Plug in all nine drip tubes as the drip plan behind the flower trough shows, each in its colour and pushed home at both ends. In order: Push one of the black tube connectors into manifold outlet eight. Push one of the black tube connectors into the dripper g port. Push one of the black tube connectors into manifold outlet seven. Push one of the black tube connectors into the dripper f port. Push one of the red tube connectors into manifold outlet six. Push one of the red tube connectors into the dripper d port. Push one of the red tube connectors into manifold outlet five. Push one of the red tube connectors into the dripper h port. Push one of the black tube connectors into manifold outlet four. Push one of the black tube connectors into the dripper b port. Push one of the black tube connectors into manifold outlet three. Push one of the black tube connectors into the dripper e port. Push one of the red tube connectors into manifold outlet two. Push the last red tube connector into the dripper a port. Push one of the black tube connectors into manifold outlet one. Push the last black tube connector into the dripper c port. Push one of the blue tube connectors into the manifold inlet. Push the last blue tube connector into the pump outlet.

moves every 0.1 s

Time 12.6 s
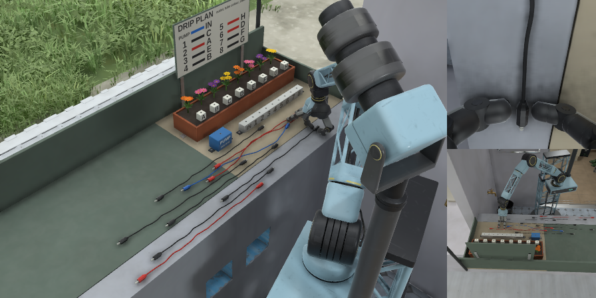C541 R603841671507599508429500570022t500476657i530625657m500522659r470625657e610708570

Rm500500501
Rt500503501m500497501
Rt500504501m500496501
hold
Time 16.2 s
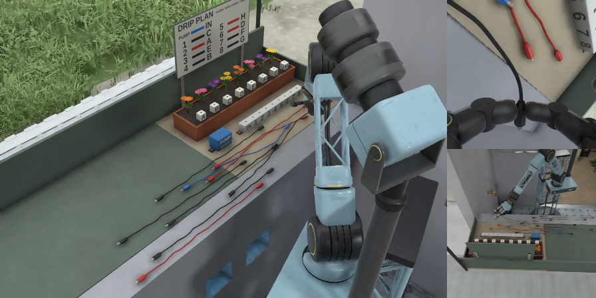C541 R602819676520579558499441581007t500483657i530596676m500513659r470595676e575685552

R496487516516514513500
R497488518516512514500
R497489519517510515500
R497490521517509516500
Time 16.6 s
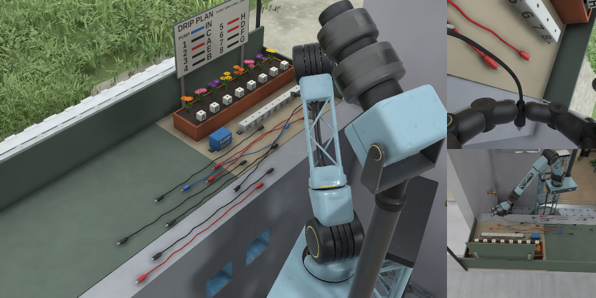C541 R601813684515568572527427563006t500483657i530596676m500513659r470595676e565687553

R496491521517508517500
R497492522516508518500
R496493523516507519500
R495493525516506520500
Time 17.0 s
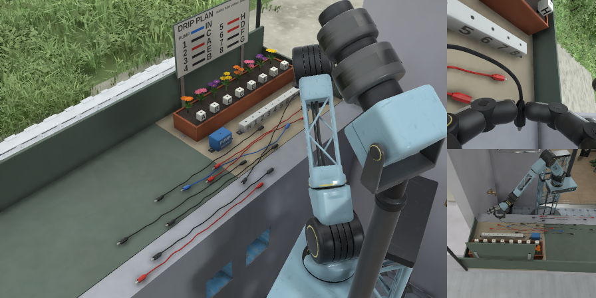C541 R599810692509555583550425544006t500483657i530596676m500513659r470595676e565690558

R496494527514506521500
R495494529513505521500
R495493530512504522500
R494495531510503523500
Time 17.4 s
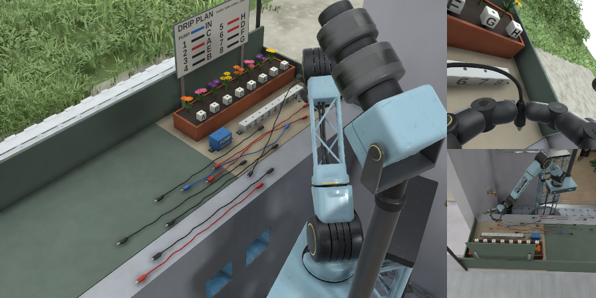C541 R597806706502538593577440523006t500483657i530596676m500513659r470595676e574696564

R494495533508501524500
R493495534507500525500
R494495536507499525500
R493497538507497525500
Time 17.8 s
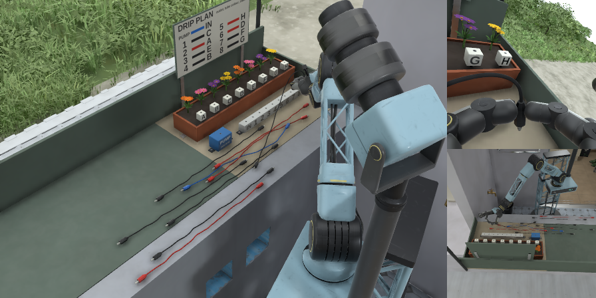C541 R594804721491527596593469517006t500483657i530596676m500513659r470595676e588704571

R493503541507496525500
R494511539507496523500e533547526
R494523533507496520500e526553527
R494530523506496514500
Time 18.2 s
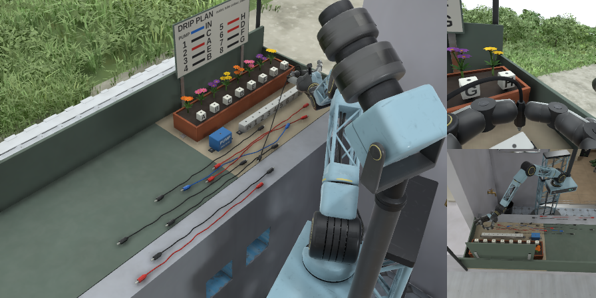C541 R591810737480513597598497520006t500483657i530596676m500513659r470595676e601722581

R498530513503498507500
R498521506
R498509502
hold
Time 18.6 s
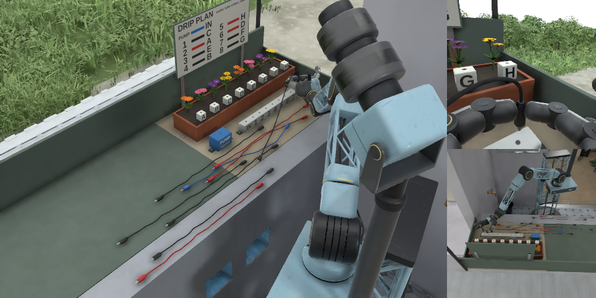C541 R590818740479511597598500521006t500483657i530596676m500513659r470595676e604733586

hold
hold
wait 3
R500504500501500501500
R499509500
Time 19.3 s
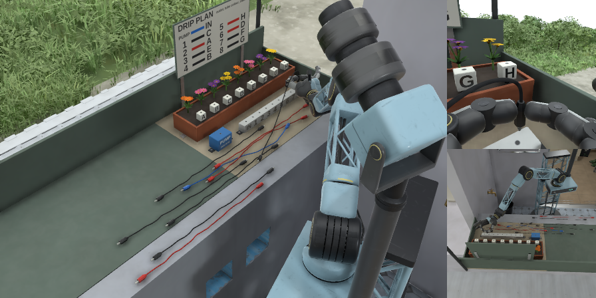C541 R590818740479510597598500521006t500483657i530596676m500513659r470595676e604734586

R499512500
R499510500
R499510500
R500509500
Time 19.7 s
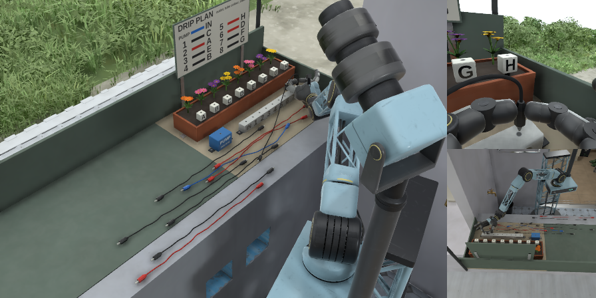C541 R590823740479510597598501521006t500483657i530596676m500513659r470595676e604737587

R500506500
R500505499
R499505500
R499505500
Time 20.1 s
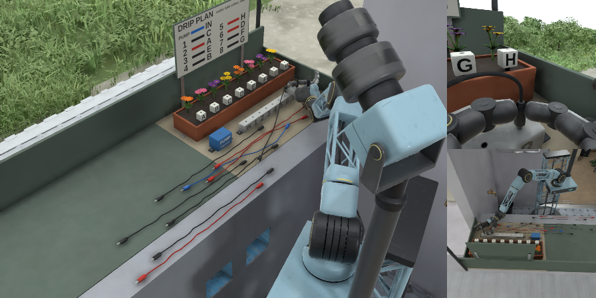C541 R590825740479510597598501521006t500483657i530596676m500513659r470595676e604739588

hold
hold
hold
R500505499
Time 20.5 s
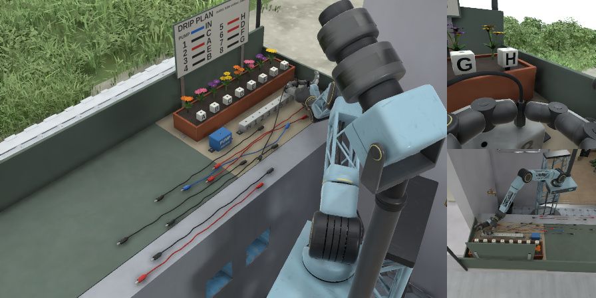C541 R590825740479510597598501521006t500483657i530596676m500513659r470595676e604739588

R500508499
R500510500
R500510500
R500511500
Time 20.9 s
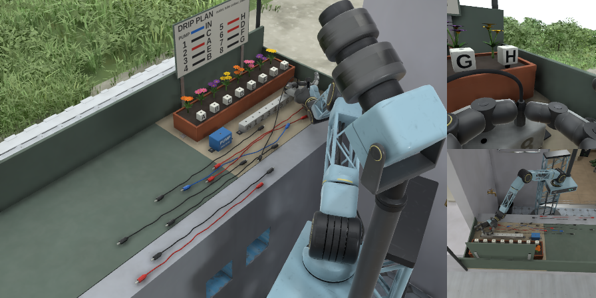C541 R590826740479509597598501521006t500483657i530596676m500513659r470595676e604741588

R500512500
R500510500
hold
hold
R500503499
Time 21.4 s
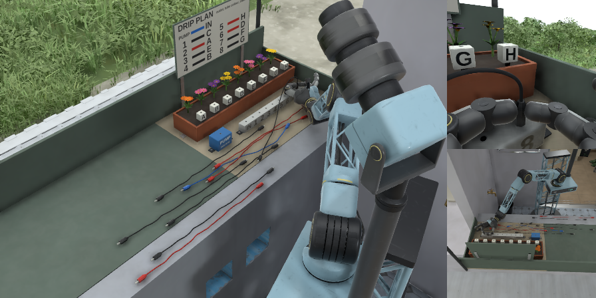C541 R590827740479509597598501521006t500483657i530596676m500513659r470595676e604741589

R500499500
R500499500
hold
R500499500
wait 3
R500498500
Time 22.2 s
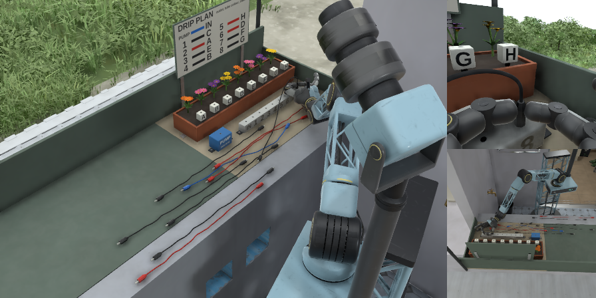C541 R590827740479510597598501521006t500483657i530596676m500513659r470595676e604741589

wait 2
R500500500
R500502500t500513493i500499500m500479488
Rt500504498m500492497
R500501500t500499500i500501500m500499500
R500500500i500501500m500500499
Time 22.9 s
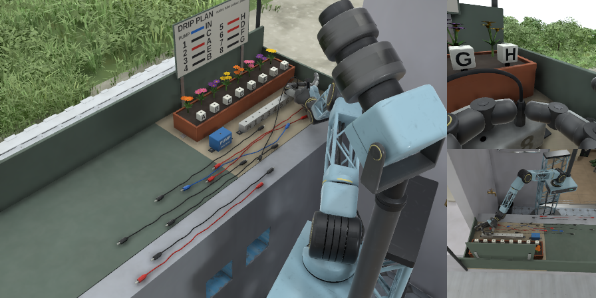C541 R590827740479510597598501521009t500482658i530596676m500514660r470595676e604741589

R499499500t500499499m500500499
Rm500501499
R500498498t500497500m500502500
R502495489t500494500i500509495m500507500r500510495
R505491477i500517490m500508500r500517491
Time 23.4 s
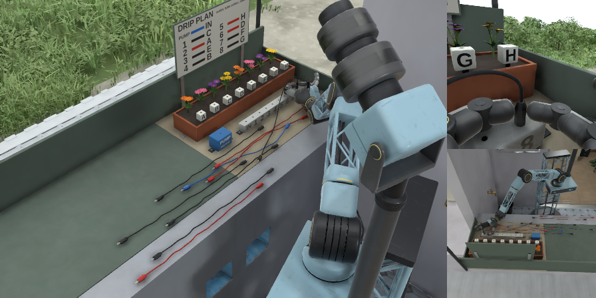C541 R590826738479510597598501521015t500479657i530597675m500517660r470596676e605739588

R508482467496501500500t500497500i500520488m500505500r500517491e510461481
R509473462492502500500i500516489r500516490e509447473
R506467462489503500500i500513490r500514489
R501469464487504500500t500500501i500509493r500511491
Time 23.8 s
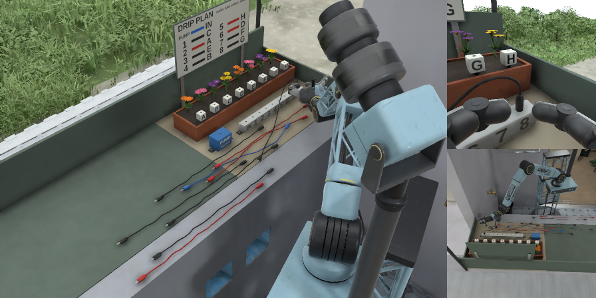C541 R593817723482518597598503518023t500476657i530618662m500522660r470616664e607719578

R498471466485504499500i500506495r500508494
R491476460483504499500
R483482453481505499500i500501499
R475490447479505499500
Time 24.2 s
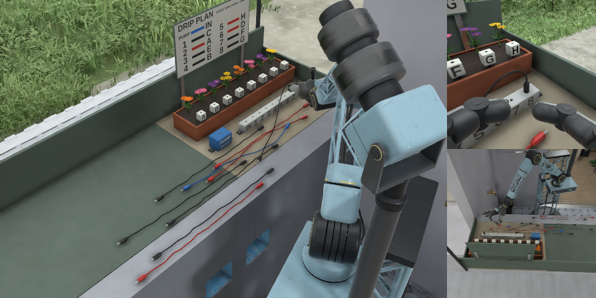C541 R590807707488539591599506511023t500476658i530624658m500522660r470624657e600697563

R469494442478505499500
R467498439476506499500
R464500439475506499500
R463503440475505499500
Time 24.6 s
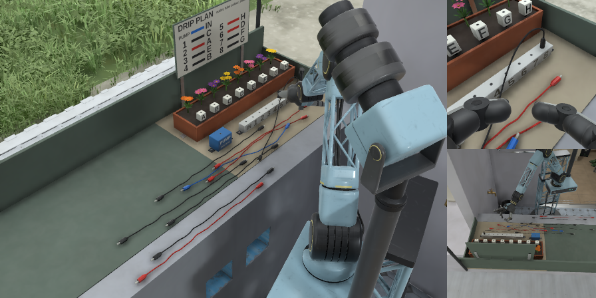C541 R576807682495566575600507501023t500476658i530625657m500522660r470624657e584680547

R464504441475505500500
R463506441475505500500e466485474
R462507442474505500500e473489480
R463509442474505500500e480493486
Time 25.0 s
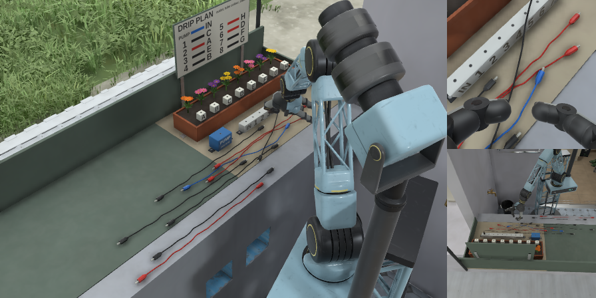C541 R561809657498587550599507491023t500476658i530625657m500522660r470624657e570673536

R464510442474505500500e485497492
R464514443474504500500
R464518444474504501500
R468526452475505502500
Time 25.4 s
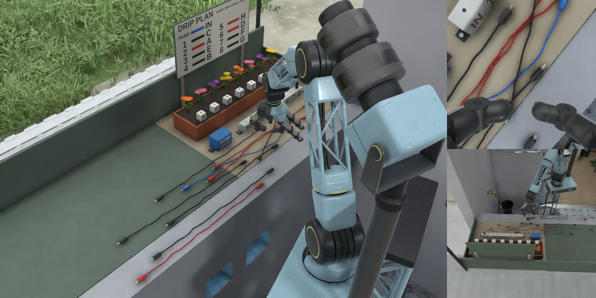C541 R548814635500598522599504483023t500476658i530625657m500522660r470624657e564673534

R478536465477504502500
R487539480482503501500
R494535493488502501500e499522533
R498523498493501501500
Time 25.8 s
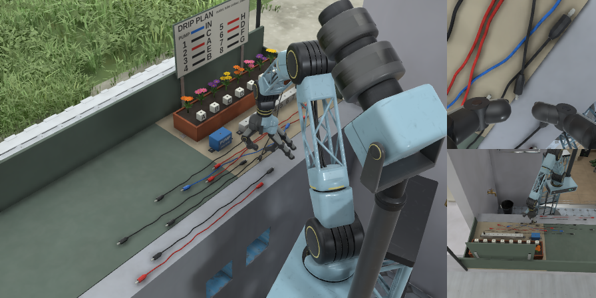C541 R539829622498600493597500477023t500476658i530625657m500522660r470624657e561681545

R501511499
hold
hold
hold
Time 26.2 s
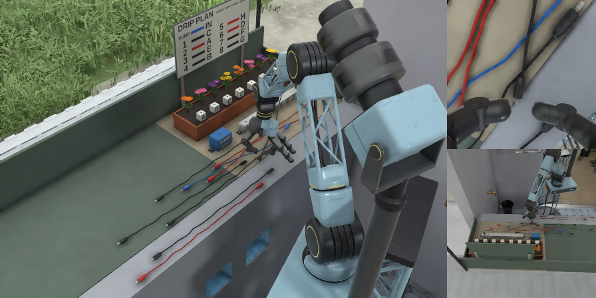C541 R539832622497599490597500477023t500476658i530625657m500522660r470624657e562683548

R499509506500507500500
R498517511500513500500
R499519509500510500500
R501514503
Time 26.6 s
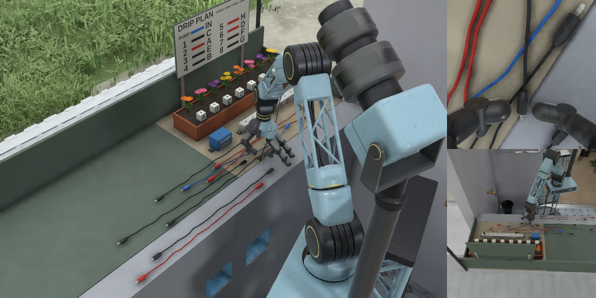C541 R539838625496599490594500465023t500476658i530625657m500522660r470624657e560686552

R500509499
R499508500500500500500
R500507500
R501505500
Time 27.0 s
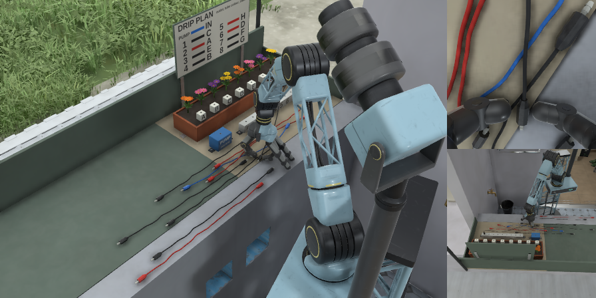C541 R539841625496599490594500465023t500476658i530625657m500522660r470624657e559688554

hold
R500503499m500500501
Rt500501501m500499501
Rt500504501m500496501
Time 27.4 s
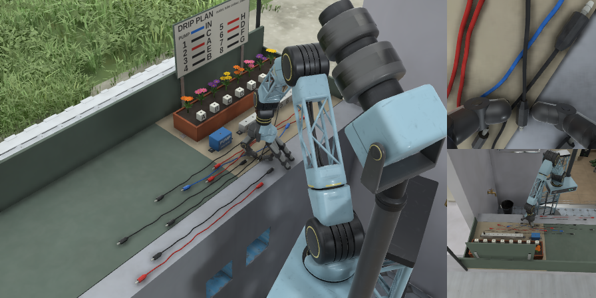C541 R539841625496599491594500465022t500476657i530625657m500521659r470624657e559688554

hold
Rm500496501
Rt500503501m500496501
Rm500496501
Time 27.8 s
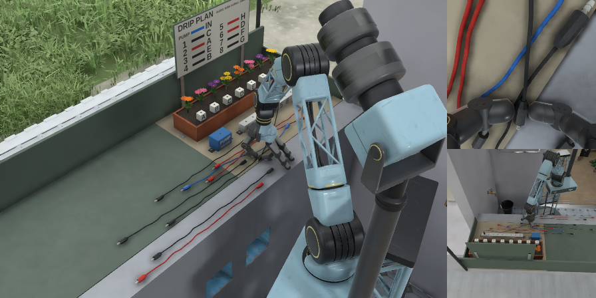C541 R539841625496599491594500465013t500480658i530625657m500517660r470624657e559688554

Rt500503500m500501500
Rt500503500m500502500
Rt500502499i500499501m500495498
Rt500507496i500494505m500484493r500496504
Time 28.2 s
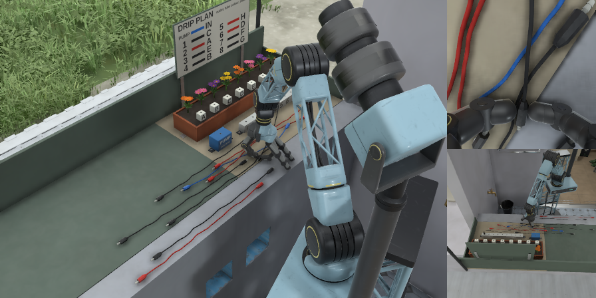C541 R539841625496599491594500465011t500482657i530625657m500516659r470624657e559688554

Rt500513492i500493506m500475486r500493506
Rt500515491i500493506m500474484r500493506
Rt500516491i500493506r500492506
Ri500493506r500492506
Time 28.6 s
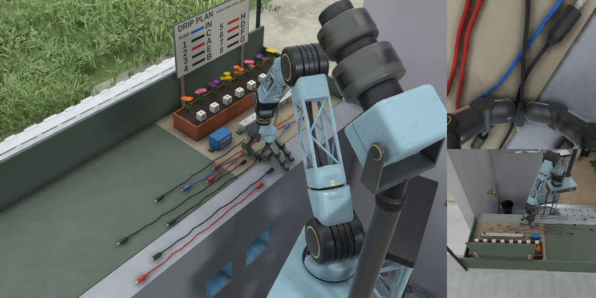C541 R539841625497599490593499465007t500482657i530623658m500513658r470617664e558688554

Ri500492506m500475485r500492506
Rr500492506
hold
Rt500517490i500492506r500492505
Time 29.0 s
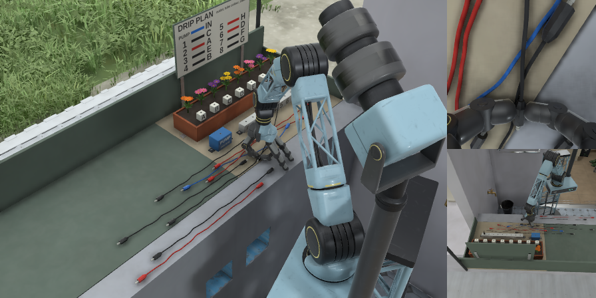C541 R539841625498599490593499464007t500482657i530621660m500513658r470614666e558688554

hold
R499500501
R500491503501500502500i500492506m500475484r500492505
R501478506503499501500i500492506r500492505
